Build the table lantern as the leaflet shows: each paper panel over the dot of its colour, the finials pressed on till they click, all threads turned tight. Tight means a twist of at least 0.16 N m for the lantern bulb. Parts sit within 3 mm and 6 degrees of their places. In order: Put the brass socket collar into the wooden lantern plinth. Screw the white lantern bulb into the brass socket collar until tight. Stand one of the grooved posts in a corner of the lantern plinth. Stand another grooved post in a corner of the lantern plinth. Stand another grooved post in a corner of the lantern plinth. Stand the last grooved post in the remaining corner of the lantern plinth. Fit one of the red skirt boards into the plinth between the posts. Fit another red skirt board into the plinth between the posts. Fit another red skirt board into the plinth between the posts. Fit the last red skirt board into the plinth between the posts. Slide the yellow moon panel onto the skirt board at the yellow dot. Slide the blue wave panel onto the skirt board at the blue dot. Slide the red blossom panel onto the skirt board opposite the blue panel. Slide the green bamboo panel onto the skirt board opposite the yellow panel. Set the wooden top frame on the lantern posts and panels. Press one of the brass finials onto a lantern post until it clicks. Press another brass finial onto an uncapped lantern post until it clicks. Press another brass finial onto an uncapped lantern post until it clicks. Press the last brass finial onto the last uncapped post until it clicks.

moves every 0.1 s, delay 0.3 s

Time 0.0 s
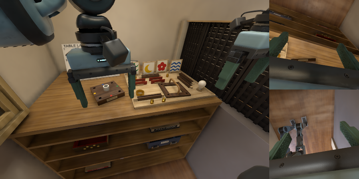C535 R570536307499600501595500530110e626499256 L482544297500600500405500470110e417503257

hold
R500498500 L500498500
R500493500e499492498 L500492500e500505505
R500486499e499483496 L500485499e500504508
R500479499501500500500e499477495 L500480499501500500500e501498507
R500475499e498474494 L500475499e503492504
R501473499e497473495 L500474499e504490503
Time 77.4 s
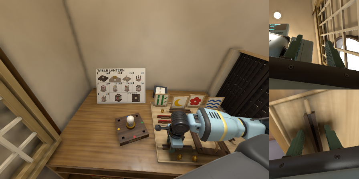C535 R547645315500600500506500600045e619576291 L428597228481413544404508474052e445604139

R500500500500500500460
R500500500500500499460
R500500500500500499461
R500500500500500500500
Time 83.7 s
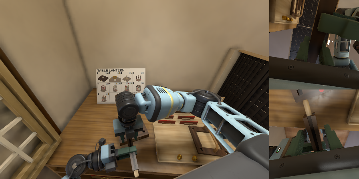C535 R492611307500600500597500522046e567568321 L501610294597499523500400499021e417629213

R501466494e499467505
R503459488e499460504 L500499500511500503500
R505457480e498463503 L500500500531500508500
R506458476e497464501 L500500500546500511500
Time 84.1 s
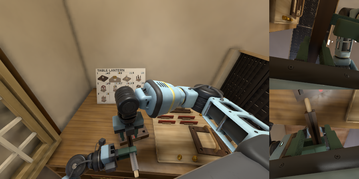C535 R493604306500600500597500522046e567563322 L501610294597499523500400499021e417629213

R505461475e497462498 L500500500551500511500
R504468478e497468497 L500500500551500512500
R503476484 L500500500551499512500
R503486490 L500501500551500512500
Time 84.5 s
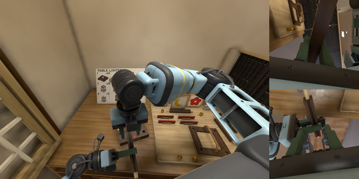C535 R495586298500600500597500522046e566546323 L501610294597500522511413452021e417629213

L500499500551500512500
R500499500 L501499500540500509500
L501500500520500504500
hold
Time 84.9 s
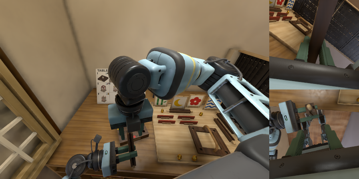C535 R496577292500600500597500523046e565537322 L501610294597500523522473406021e419629213

hold
R500507501
R499515503
R499523504501501500500
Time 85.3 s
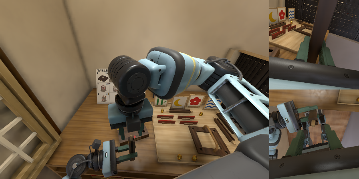C535 R496577292500600500597500523046e565537322 L501610294597499523523501403021e419629213

R499527504
R500529502
R500528501
R500524501
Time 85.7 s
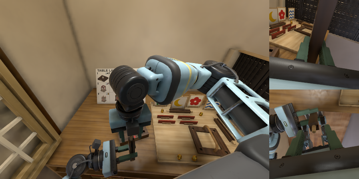C535 R496584293500600501598500522046e565540322 L501610294597499523523500403021e419629213

R500518501
R500509500
R500503499
hold
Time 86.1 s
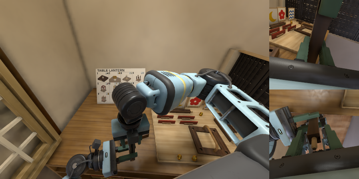C535 R496595294500600501598499522046e566547323 L501610294597499523523500403021e419629213

R500500500500500501460
R500500500500500501460
R500500500500500500460
hold
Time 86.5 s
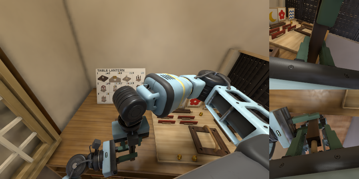C535 R496597294500600501598500522046e566549323 L501610294597499523523500403021e419629213

hold
hold
hold
hold
L500500500500500501530
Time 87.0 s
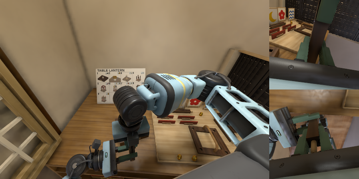C535 R496597294500600501598500522021e566549323 L501610294597499523523500403021e419629213

hold
hold
hold
hold
hold
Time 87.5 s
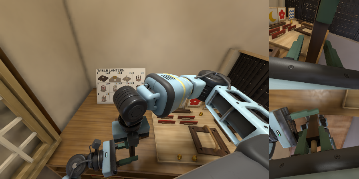C535 R496597294500600501598500522021e566549323 L501610294597500523523500403051e419629213

R505500501
R513500503
R522499506
R530499509
R527496518
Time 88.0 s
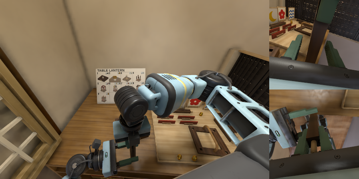C535 R497597294500600501598500522021e567549323 L501610294597500523523500403051e419629213

R517490532500499500500
R505486542
R497484546500498499500
R492482547500498499500e495489502
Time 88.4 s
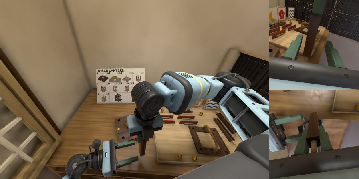C535 R508596300499600501598501522021e580549321 L501610294597500523523501403051e418629213

R488481546500498500500e489488503
R485481545
R480481543501499500500
R475485541500498500500
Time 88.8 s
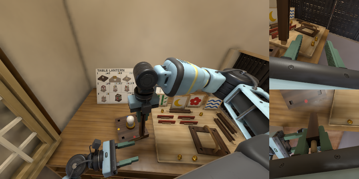C535 R506588320500600500597500524021e583546320 L501610294597500523523500403051e419629213

R470489539500498500500
R465495537501498500500
R462501533
R463512528501499501500
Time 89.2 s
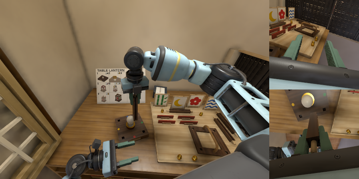C535 R497581338500600499596501527021e573542322 L501610294597500523523500403051e419629213

R466527521501498501500e463508498
R472537516
R477539512
R482534508
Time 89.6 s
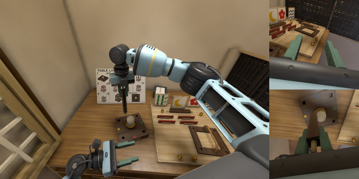C535 R482583352499600499596501529021e554542323 L501610294597500523523500403051e419629213

R486526505
R491516503500499500500
R496508501
hold
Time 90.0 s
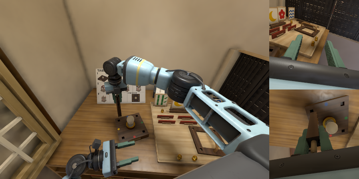C535 R473598357499600500595501530021e542548321 L501610294597500523523500403051e419629213

hold
hold
R500501499
R500503499
R501505499
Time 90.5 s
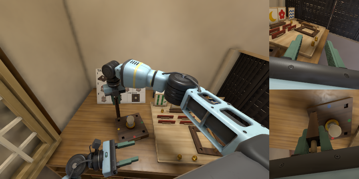C535 R471601358499600500595501531021e539550321 L501610294597500523523501403051e419629213

R501506499500500501500
R500505498
R499505498
R500505499
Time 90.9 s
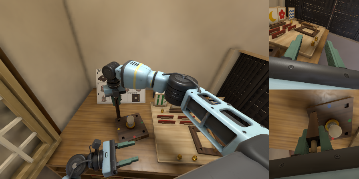C535 R472603357499600500595501531021e540551321 L501610294597500523523500403051e419629213

R500505500
R500505500
R500506500
R500506500
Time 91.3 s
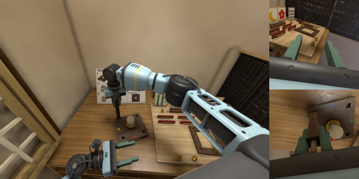C535 R472605357498600500595502531021e540552321 L501610294597500523523500403051e419629213

R500505500
R500505500
R500505500
R500506500
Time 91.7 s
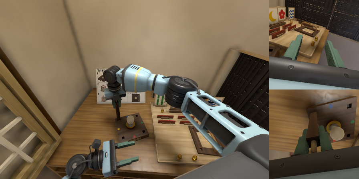C535 R472608357498600500595502531021e540554321 L501610294597500523523500403051e419629213

R500505500
R500505500
R500505500
R500508500
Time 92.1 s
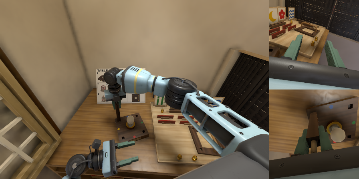C535 R472610357498600500595502531021e540555321 L501610294597500523523500403051e419629213

R500500500
hold
hold
hold
